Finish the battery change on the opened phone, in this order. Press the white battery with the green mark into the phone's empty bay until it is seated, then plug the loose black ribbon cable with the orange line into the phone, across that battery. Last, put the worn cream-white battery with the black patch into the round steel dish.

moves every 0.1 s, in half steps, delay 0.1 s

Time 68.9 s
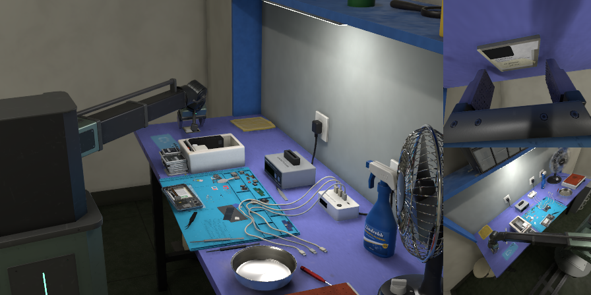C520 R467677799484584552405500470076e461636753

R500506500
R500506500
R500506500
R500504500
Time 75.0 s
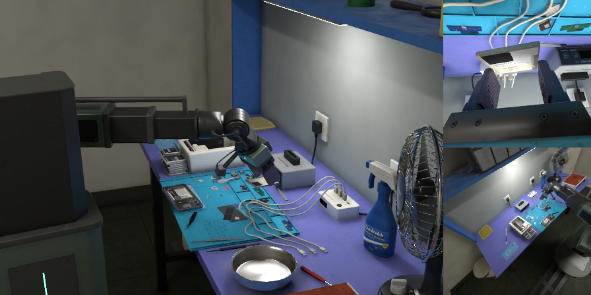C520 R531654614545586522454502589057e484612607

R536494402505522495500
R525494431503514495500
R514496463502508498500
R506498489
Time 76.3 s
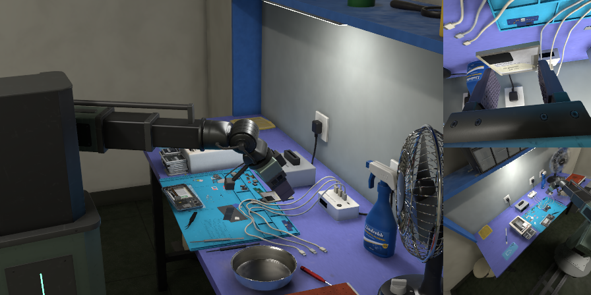C520 R538652589552584516470500595057e488611585

B500500437
B500500434
B500500437
B500500445
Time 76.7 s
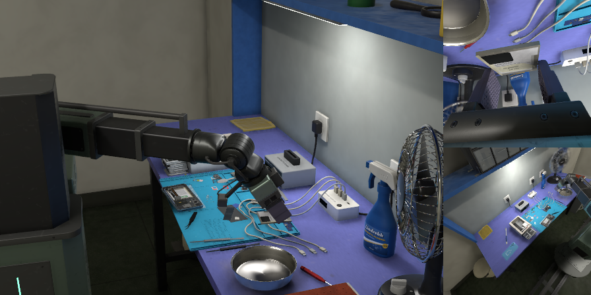C520 R534652558554584506488500599057e484611564

B500500458
B500500474
B500500490
hold
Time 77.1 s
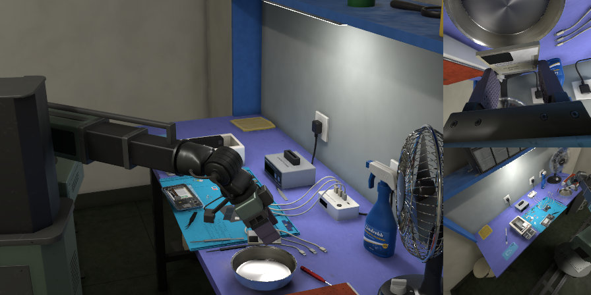C520 R527652536554584499501500600057e478611549

hold
hold
hold
hold
R500510500e500510500
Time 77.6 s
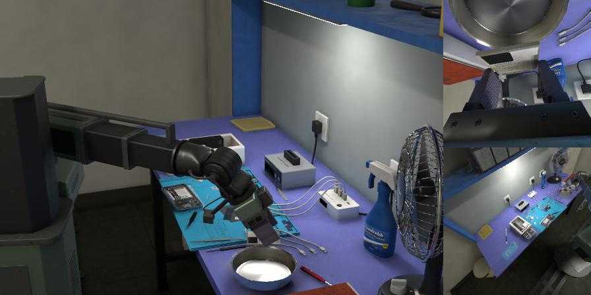C520 R527652536554584499501500600057e478611549

R500526500e500526500
R500542500e502538500
R500552500e504544499
R500556500e506544499
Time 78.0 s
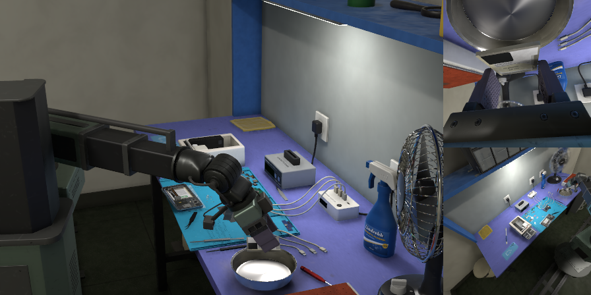C520 R527657536554584499501500600057e478617549

R500556500e504544499
R500554500e504544499
R500552500e500542500
R500542500e496542501
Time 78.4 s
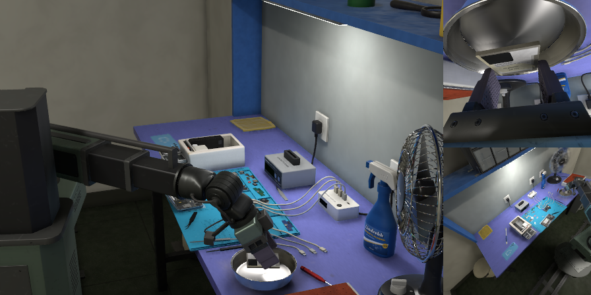C520 R527668536553585499501500600057e479627549

R500526500e494530501
hold
hold
hold
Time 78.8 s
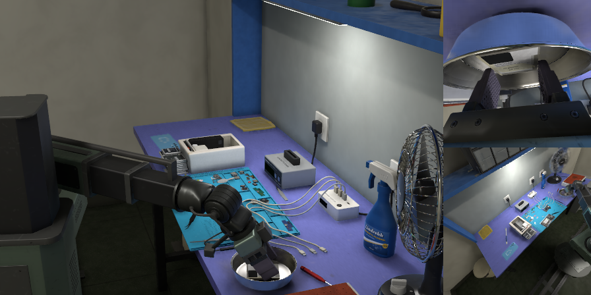C520 R527674536555584499501500600057e478633549

hold
hold
R500502500
R500504500
R500506500
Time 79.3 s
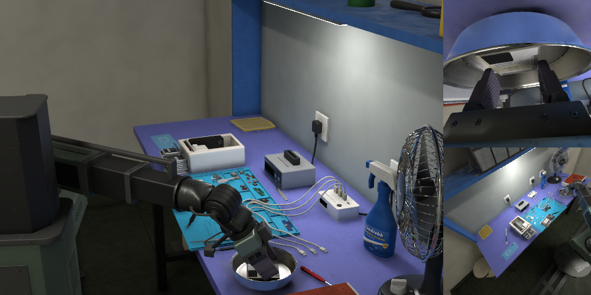C520 R527674536555584499501500600057e478633549

hold
R500504500
hold
hold
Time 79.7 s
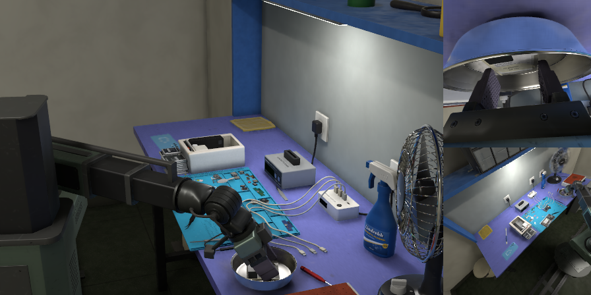C520 R527675536555584499501500600057e478634549

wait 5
R500500500500500500511
hold
hold
hold
hold
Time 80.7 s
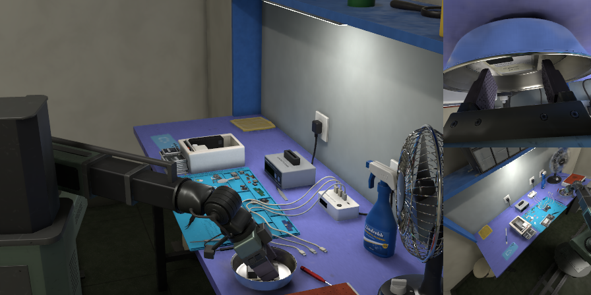C520 R527675536555584499501500600068e478634549

hold
R500498500
R500486500e500486500
R500472500e500470500
R500456500e498462500
R500446500e494458501
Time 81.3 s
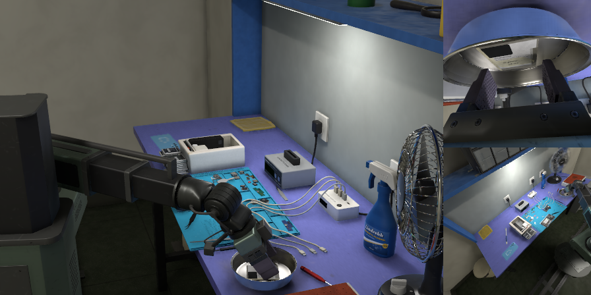C520 R527672536555584499501500600068e478631549

R500444500e496456501
R500446500e498456500
R500448500e500458500
R500448500e500458500
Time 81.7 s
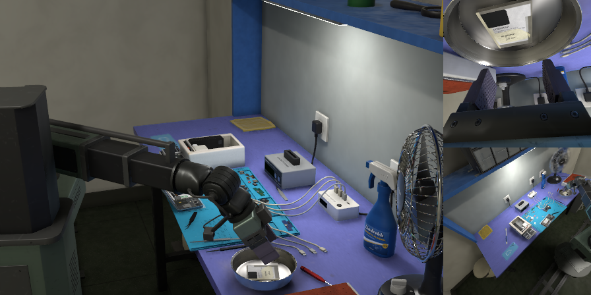C520 R527661536556583499501500600068e478621549

R500454500e502458500
R500468500e506464501
hold
hold
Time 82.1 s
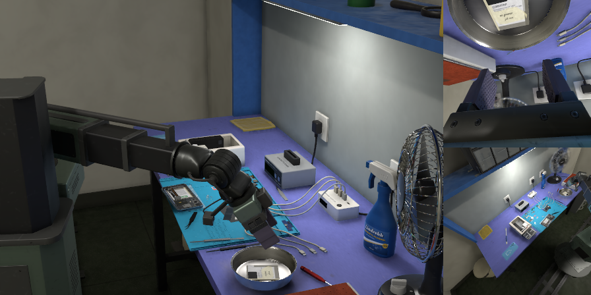C520 R527653536555584499501500600068e478612549

hold
hold
hold
hold
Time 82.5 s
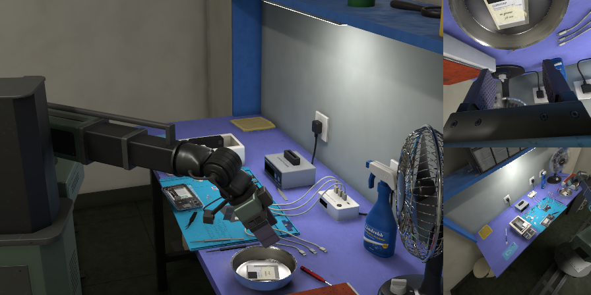C520 R527652536555584499501500600068e478612549

hold
hold
hold
hold
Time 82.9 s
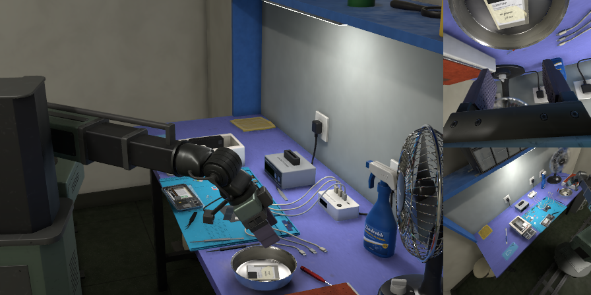C520 R527652536555584499501500600068e478612549

hold
hold
hold
hold
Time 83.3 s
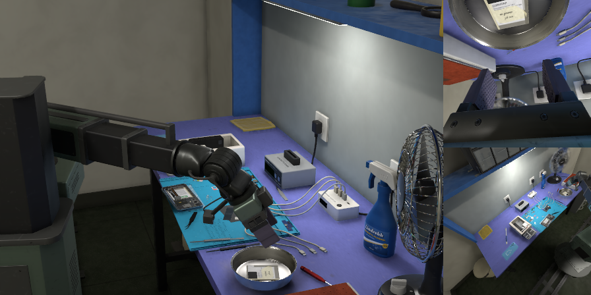C520 R527652536555584499501500600068e478612549

done
